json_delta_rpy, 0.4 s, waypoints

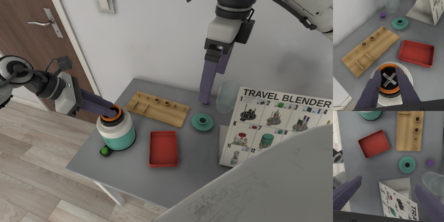R 371 -318 1083, 0 0 -100, 50 -86 0, 128. L 552 -52 946, -3 -61 -79, -100 4 0, 36. Base. Head -30 49. Camera 137 -39 1358, 57 -33 -75, -50 -87 0

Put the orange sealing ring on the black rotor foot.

{"left": {"position": {"x": 0.0, "y": -0.1, "z": -12.6}, "grip": 0.39}, "base": {"forward": 0.0, "left": -0.1, "turn_left": 0.0}}
